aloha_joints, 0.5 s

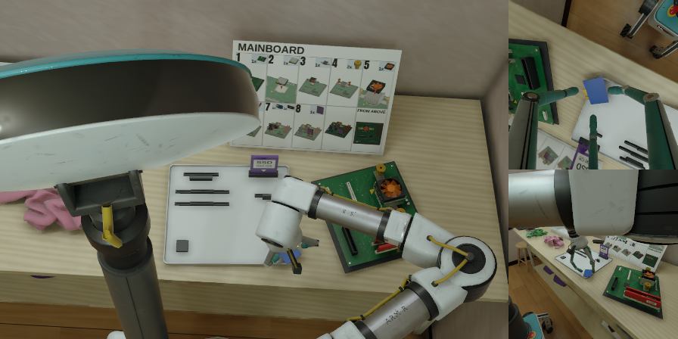R joints 106 52 -105 129 -107 83 167, 447 -173 51, 28 -9 -95, -1 100 -10, 67, tips 0 -40 199, 35 20 199, -35 20 199. Torso joints 278. Base. Camera -144 -150 1472, 48 6 -88, 17 -99 3
[1.848, 0.915, -1.824, 2.251, -1.863, 1.445, 2.908, 0.39, 0.000, -0.040, 0.199, 0.035, 0.020, 0.199, -0.035, 0.020, 0.199, 0.278, 0.000, 0.000, 0.000]

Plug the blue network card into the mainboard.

[1.801, 0.863, -1.835, 1.991, -1.608, 1.452, 2.657, 0.39, 0.000, -0.040, 0.199, 0.035, 0.020, 0.200, -0.035, 0.020, 0.199, 0.278, 0.000, 0.000, 0.000]
